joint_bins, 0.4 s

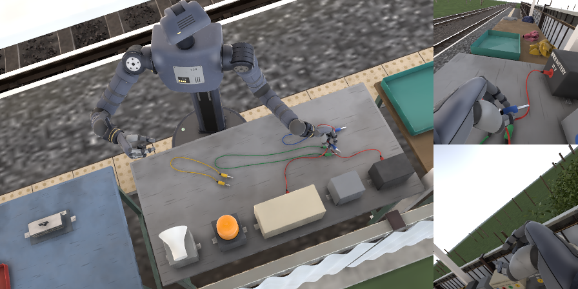R joints 35 38 -7 121 -89 53 -121, 498 -108 482, -11 99 -12, 97 13 20, 13, tips 15 27 125, 15 66 125, 6 44 74, -10 40 66, -22 39 60. L joints -9 13 38 111 -29 -82 113, 324 640 77, 47 46 -75, 71 -71 0, 3, tips 16 -34 124, 16 -59 125, 7 -45 64, -10 -43 57, -21 -42 52. Torso joints 779. Base. Camera 1136 286 1930, -40 -9 -91, -3 100 -9

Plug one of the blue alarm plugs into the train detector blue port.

128 128 128 128 128 128 128 34 128 128 128 128 128 128 128 128 128 128 128 128 128 128 128 122 141 122 117 161 165 102 0 127 127 128 128 128 128 128 128 128 128 128 128 128 128 128 128 128 128 128
